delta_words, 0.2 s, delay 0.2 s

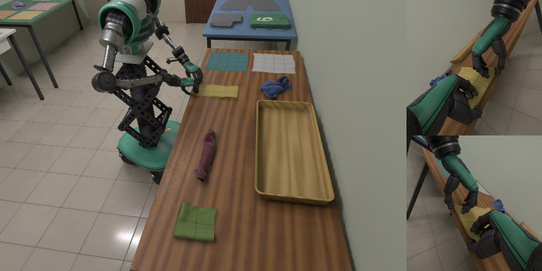R -102 891 1410, 26 96 15, 83 -30 48, 20, tips 16 32 123, 21 66 125, 4 68 124, -13 65 122, -28 67 109. L -84 891 1507, 20 96 -21, -66 29 69, 27, tips 15 -26 124, 21 -68 125, 4 -69 125, -13 -68 121, -28 -70 109. Base. Camera 1680, -2 66 75, 100 3 0

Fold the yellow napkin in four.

R left 3 down 1 away 2 tipaway 2 tipright 3 close 2t500503499i500496499m500497501r500496500l500496500 L left 4 down 1 near 2 tipnear 3 tipright 3 close 5t500497500i500505500m500505500r500504500l500504500 B500500500
